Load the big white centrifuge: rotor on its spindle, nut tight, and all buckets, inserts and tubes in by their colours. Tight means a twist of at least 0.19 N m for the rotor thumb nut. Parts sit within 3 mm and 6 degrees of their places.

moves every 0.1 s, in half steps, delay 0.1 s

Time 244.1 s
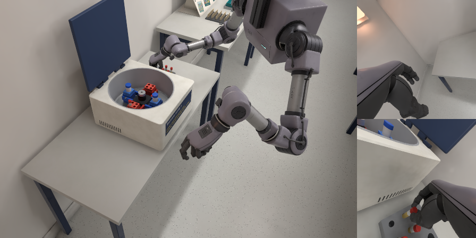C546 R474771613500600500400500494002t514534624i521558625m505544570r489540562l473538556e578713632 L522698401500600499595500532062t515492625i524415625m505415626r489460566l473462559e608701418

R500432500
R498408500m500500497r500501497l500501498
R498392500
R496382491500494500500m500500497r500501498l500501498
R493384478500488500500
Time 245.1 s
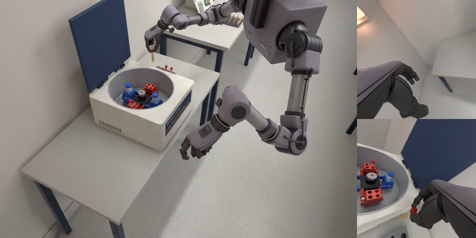C546 R469722594499600500404499473003t514534624i521558625m505545563r488542557l472540551e557706636 L522698401500600499595500532062t515492625i524415625m505415626r489460566l473462559e608701418

R471464387500468498500
R470472383500466498500
R471480381502466500500
R471490379502466500500
R471500379500468500500
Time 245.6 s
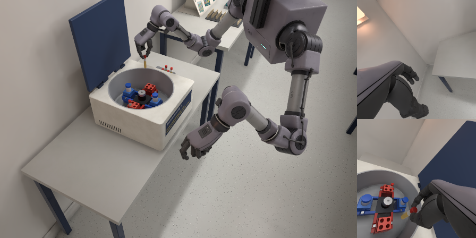C546 R462714566500600500415500448003t514534624i521558625m505545563r488543556l472540551e542717595 L522698401500600499595500532062t515492625i524415625m505415626r489460566l473462559e608701418

R471512381500468500500
R472526385500468500500
R472546392500470502500
R477564405500474502500
R483582430500476502500
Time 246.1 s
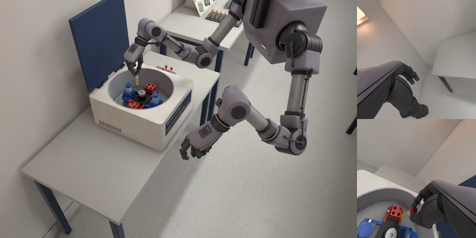C546 R454719534500600500434500424003t514534624i521558625m505545563r488543556l472540551e537710563 L522698401500600499595500532062t515492625i524415625m505415626r489460566l473462559e608701418

R488586458500482502500
R494574482500488500500
R497556495498494500500
R498530501498498501500
R500510502
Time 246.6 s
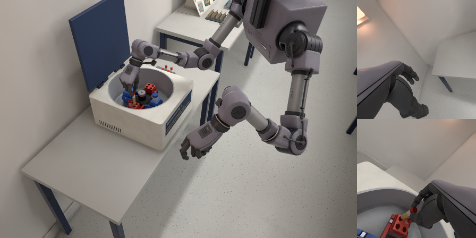C546 R451738522501600500447500415003t514534624i521558625m505545563r488543556l472540551e537709559 L522698401500600499595500532062t515492625i524415625m505415626r489460566l473462559e608701418

hold
hold
hold
R500504502502500500500
R500506500
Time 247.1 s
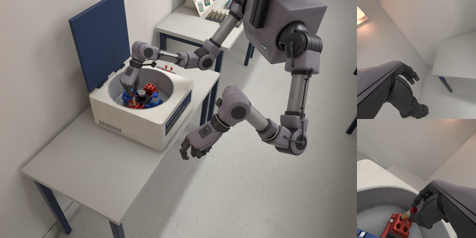C546 R451740522500600500448500415003t514534624i521558625m505545563r488543556l472540551e538710559 L522698401500600499595500532062t515492625i524415625m505415626r489460566l473462559e608701418

R498506500
R498506500
R498510500502500500500
R500516500
R500522500
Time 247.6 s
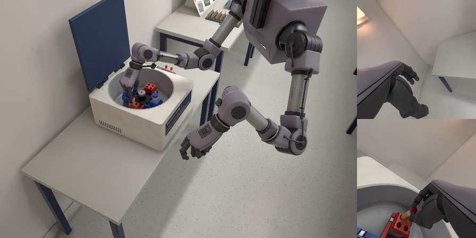C546 R451743522500600501448501415003t514534624i521558625m505545563r488543556l472540551e538710559 L522698401500600499595500532062t515492625i524415625m505415626r489460566l473462559e608701418

R502528500
R500528500
R500528500
R500528500
R502526500
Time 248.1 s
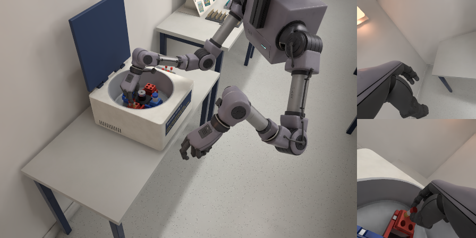C546 R451750522500600501448501415003t514534624i521558625m505545563r488543556l472540551e539711560 L522698401500600499595500532062t515492625i524415625m505415626r489460566l473462559e608701418

R500520500
R498514500
Rt504512497i499490497
R500502500
hold
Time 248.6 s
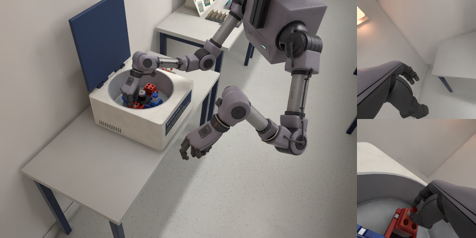C546 R451753522500600501448501415003t515534624i521559626m505545563r488543556l472540551e539711560 L522698401500600499595500532062t515492625i524415625m505415626r489460566l473462559e608701418

hold
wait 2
Rt502508498i499491497
Rt501503499i500497499
Rt500499500i500501500
R502500500
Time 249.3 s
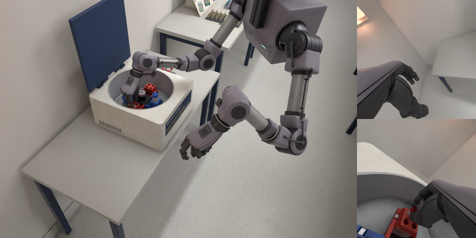C546 R451753522499600501448501415003t515534624i522559626m505545563r488543556l472540551e539711560 L522698401500600499595500532062t515492625i524415625m505415626r489460566l473462559e608701418

R502484500t500499500i500501500
R501464502t500499500i500501500
R502438515500496500500t500497500i500503500
R508422535500492500500t500494500i500506500m500499503r500499503l500499502
R518428567500488498500t500491500i501508500m500498507r500499505l501498505
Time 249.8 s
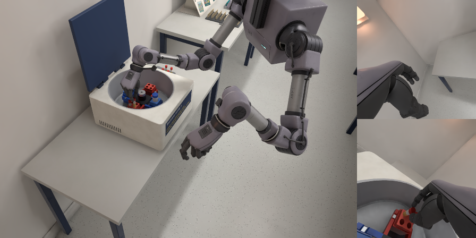C546 R452743524499600501449501414008t515531624i522562626m505545563r488543556l472540551e539711560 L522698401500600499595500532062t515492625i524415625m505415626r489460566l473462559e608701418

R526446593500486498500t500493500m500498507r500499505l501498506
R530462609499484498500m500499507r500499506l500498506
R532474616499484498500m500500505r500499505
R532486616500482498500r500499504l500500503
R532496616500480498500
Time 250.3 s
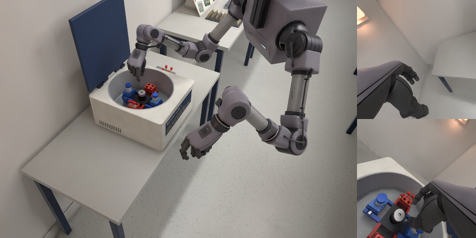C546 R459731551499600501461501408018t515523624i522570626m505543573r489541564l473537558e538715583 L522698401500600500595500532062t515492625i524415625m505415626r489460566l473462559e608701418

R532504616499480498500m500500501l500500501
R532510618499482498500
R532518616499482498500r500500501
R533526614498480500500
R530532609500480500500
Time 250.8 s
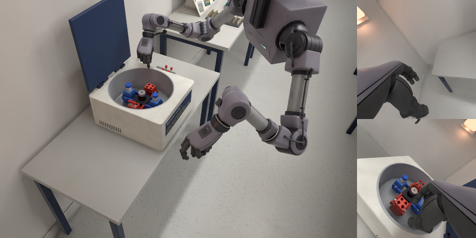C546 R468734582500600501479501402018t515523624i522570626m505543574r489540566l473538560e544708624 L522698401500600500595500532062t515492625i524415625m505415626r489460566l473462559e608701418

R528540606500482500500
R527550602499484498500
R527558598499484498500
R525572589500484500500
R522584576500484500500
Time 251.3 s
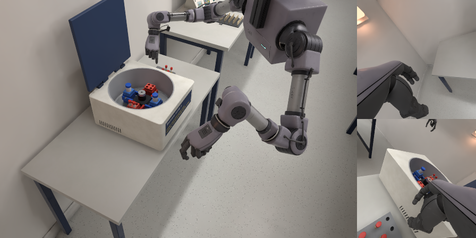C546 R475747611501600500496500400018t515523624i522570626m505543574r489540566l473538560e552692647 L522698401500600499595500532062t515492625i524415625m505415626r489460566l473462559e608701418

R516590552500486500500
R509586529500490500500
R505572514502494500500
R503550505502496500500
R500526502
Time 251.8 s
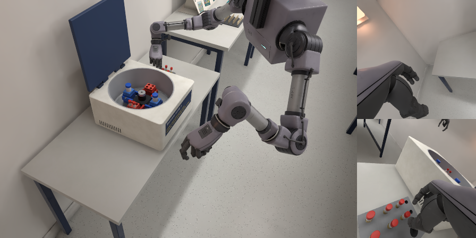C546 R479769621500600500505500400018t515523624i522570626m505543574r489540566l473538560e551699641 L522698401500600499595500532062t515492625i524415625m505415626r489460566l473462559e608701418

hold
hold
hold
hold
R499510498t500504500i499495500
R499520498t500505500i499493500
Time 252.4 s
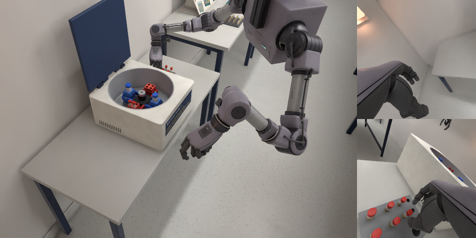C546 R479771621500600500506500400018t515523624i522570626m505543574r489540566l473538560e550701639 L522698401500600499595500532062t515492625i524415625m505415626r489460566l473462559e608701418

R499524498t500505500
R498524500t500504500i499493499
R500520500t500504500i499493499
R500512500t500504500i499494500
R500506500t500504500i500495500
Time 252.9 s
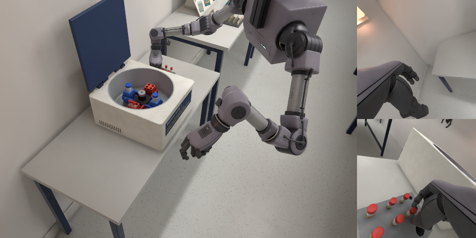C546 R478777621500600500506500400006t515530624i521559625m505543574r489540566l473538560e548703634 L522698401500600499595500532062t515492625i524415625m505415626r489460566l473462559e608701418

Rt500501500i500499500
Rt501505499i500495498m500500499r500500499l500500499
Rt501509497i499491496m500500497r500500497l500500497
R500498500t501511496i499489495
R500484500m500500497r500500497
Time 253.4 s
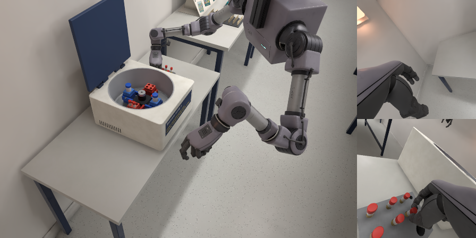C546 R478778621500600500506500400003t515532624i521557625m505543572r489540564l473538558e548703634 L522698401500600499595500532062t515492625i524415625m505415626r489460566l473462559e608701418

R500468500t502512497i499489496m500500497r500500497l500500498
R500458500m500500497l500500498
R500452500m500500497r500500497l500500498
R500444500500498500500t503511497m500500497r500500497l500500498
R499434496
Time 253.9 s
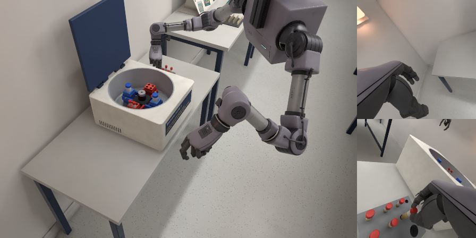C546 R478766621500600501506501400002t514533624i521557625m505543567r489541560l473538554e551698642 L522698401500600499595500532062t515492625i524415625m505415626r489460566l473462559e608701418

R495412486500496500500i499488495m500500497r500501497l500501498
R492398475498494500500
R488392460498492500500
R485396445498492500500m500501498r500501499l500501498
R483404430500490500500
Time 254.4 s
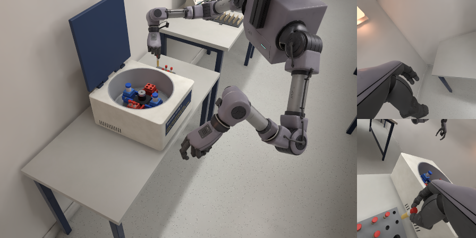C546 R476739612500600500512500401002t514533624i521557625m505544564r488542557l473539552e549688649 L522698401500600499595500532062t515492625i524415625m505415626r489460566l473462559e608701418

R480414418500490500500
R476426409498492500500
R473434402498490500500
R473446396498490500500
R470456391496492501500
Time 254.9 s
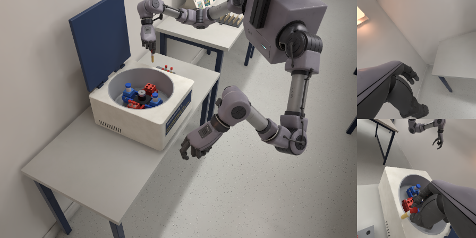C546 R470720590499600500521500402003t514533624i521557625m505544563r488542556l472539551e538695635 L522698401500600499595500532062t515492625i524415625m505415626r489460566l473462559e608701418

R471466389492496506500
R471476387487498509500
R471490387486498507500
R469502387488498505500
R468514384493496502500t504511497m500501500r500501499l500501500
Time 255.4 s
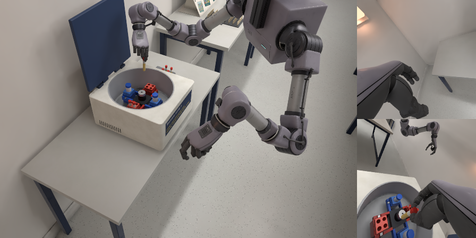C546 R461714555494599489525491404003t514533624i521557625m505544563r488542556l472539551e524703597 L522698401500600499595500532062t515492625i524415625m505415626r489460566l473462559e608701418

R467530388500494500500
R469548397509488498500
R474564407517482496500
R485578430518482494500
R493584457513486497500
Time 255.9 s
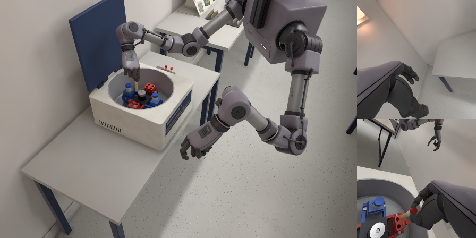C546 R454725530499600496535497406003t515533624i521557625m505545563r488543555l472540551e519698570 L522698401500600499595500532062t515492625i524415625m505415626r489460566l473462559e608701418

R496574483506492500500
R497554495502496500500
R498528501
R500510502
hold
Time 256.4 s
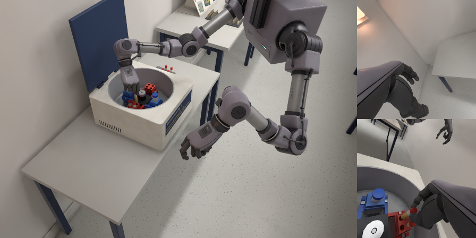C546 R453740526500600500540500408003t515533624i521557625m505545563r488543555l472540551e518693562 L522698401500600499595500532062t515492625i524415625m505415626r489460566l473462559e608701418

hold
hold
R500504500
R500506500501500502500
R502506500503500503500
R502508500
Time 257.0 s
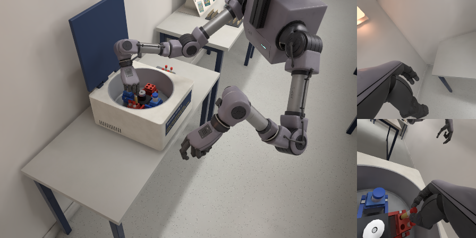C546 R453740526499600501540501408003t515533624i521557625m505545563r488543555l472540551e518694562 L522698401500600499595500532062t515492625i524415625m505415626r489460566l473462559e608701418

R500512500
R500516500
R500520500
R500526498
R500528500
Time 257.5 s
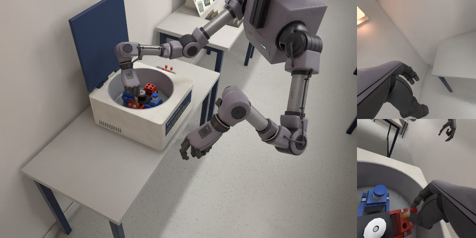C546 R453744526499600502540502408003t515533624i521557625m505545563r488543555l472540551e519694562 L522698401500600499595500532062t515492625i524415625m505415626r489460566l473462559e608701418

R500526500
R500526500
R500526500
R500522500
R500516500
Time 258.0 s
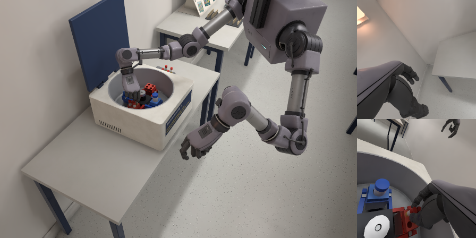C546 R454752526499600502540502408003t515533624i521557625m505545563r488543555l472540551e518693562 L522698401500600499595500532062t515492625i524415625m505415626r489460566l473462559e608701418

hold
hold
hold
hold
hold
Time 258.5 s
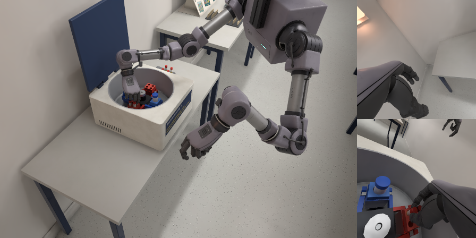C546 R453754526499600502540502408003t515533624i521557625m505545563r488543555l472540551e518693562 L522698401500600499595500532062t515492625i524415625m505415626r489460566l473462559e608701418

hold
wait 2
Rt502508498i499491497
Rt501503499i500497499
Rt500499500i500501500
R500500500
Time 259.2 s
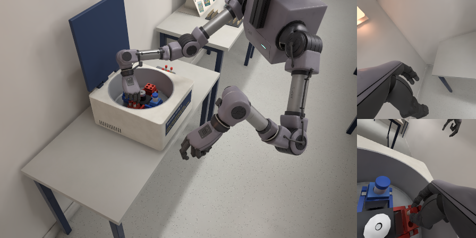C546 R453753526499600502540502408004t515532624i521557625m505545563r488543555l472540551e518693562 L522698401500600499595500532062t515492625i524415625m505415626r489460566l473462559e608701418

R500482500t500499500i500501500
R501460504i500501500
R508436518500502500500t500497500i500503500
R514422541500504500500t501494500i501508500m500499503r500499503l500499502
R523430570495508503500t501492500i501510500m500498507r500497506l500499504
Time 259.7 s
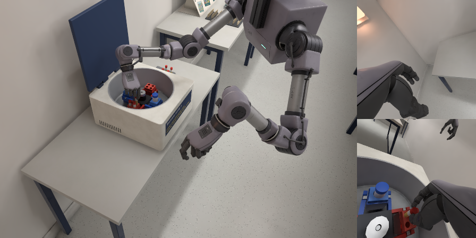C546 R454743529498600502539502408009t514529624i522560625m505545563r488543555l472540551e521698565 L522698401500600499595500532062t515492625i524415625m505415626r489460566l473462559e608701418

R533446595488512505500t501495500m500498507r500498507l500499504
R544466610489512503500t500498500m500499507r500498506l500499505
R546478617494508500500m500500505r500499505l500499504
R545492615501504496500l500499504
R546500619505500495500r500500502
